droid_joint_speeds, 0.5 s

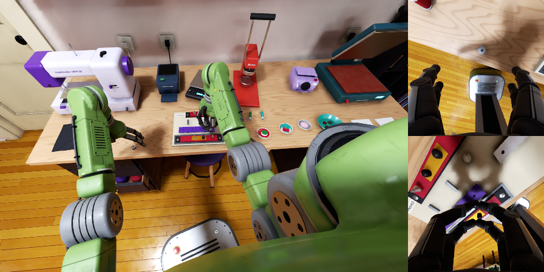R joints 6 -5 78 36 126 149 -91, 521 -214 72, -6 12 -99, -90 -45 0, 9, tips 18 -13 146, 18 12 146, -18 6 144, -18 -7 144. L joints -6 -5 82 34 122 145 -141, 535 146 95, 0 0 -100, 0 -100 0, 126, tips 18 74 147, 18 -74 147, -18 -74 147, -18 74 147. Torso joints 615. Camera 99 -27 689, 51 -21 -84, -37 -93 0

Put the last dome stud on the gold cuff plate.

[-0.34, -0.20, 0.42, -0.36, -0.14, -0.08, -1.68, 1.00, 0.000, 0.000, 0.000, 0.000, 0.000, 0.000, 0.000, 0.000, 0.000, 0.000, 0.000, 0.000, 0.00, 0.00, 0.00, 0.00, 0.00, 0.00, 0.00, 0.00, 0.000, 0.000, 0.000, 0.000, 0.000, 0.000, 0.000, 0.000, 0.000, 0.000, 0.000, 0.000, -0.001]
